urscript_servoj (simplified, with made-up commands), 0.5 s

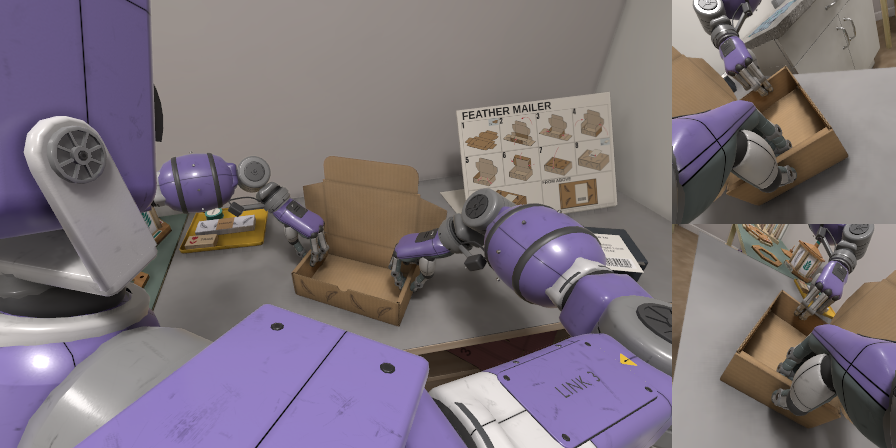R joints 105 46 -81 83 115 -61 -63, 546 -128 50, 0 9 -100, 2 100 9, 4, tips 16 38 124, 24 57 125, 7 57 125, -10 42 56. L joints 106 43 -83 85 113 -58 -59, 544 98 50, 0 -9 -100, -4 100 -9, 4, tips 15 -36 124, 24 -55 125, 7 -56 125, -10 -43 56. Torso joints 333. Base. Camera 46 -249 558, 72 39 -57, 43 -90 -7
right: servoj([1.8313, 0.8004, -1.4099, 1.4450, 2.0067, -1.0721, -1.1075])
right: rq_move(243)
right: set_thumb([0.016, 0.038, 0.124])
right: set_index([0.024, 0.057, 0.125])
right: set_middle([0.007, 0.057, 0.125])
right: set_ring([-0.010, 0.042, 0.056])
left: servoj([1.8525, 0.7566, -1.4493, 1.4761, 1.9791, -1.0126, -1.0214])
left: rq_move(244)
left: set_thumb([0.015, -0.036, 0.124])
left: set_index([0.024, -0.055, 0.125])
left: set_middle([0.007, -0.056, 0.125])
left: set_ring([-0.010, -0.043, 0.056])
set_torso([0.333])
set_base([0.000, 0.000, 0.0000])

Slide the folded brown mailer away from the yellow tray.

right: rq_move(236)
right: set_thumb([0.016, 0.037, 0.124])
right: set_index([0.024, 0.058, 0.125])
right: set_middle([0.007, 0.059, 0.125])
left: servoj([1.8522, 0.7560, -1.4493, 1.4741, 1.9794, -1.0131, -1.0225])
left: rq_move(236)
left: set_thumb([0.015, -0.035, 0.124])
left: set_index([0.024, -0.057, 0.125])
left: set_middle([0.007, -0.057, 0.125])
set_base([0.000, 0.000, -0.0001])
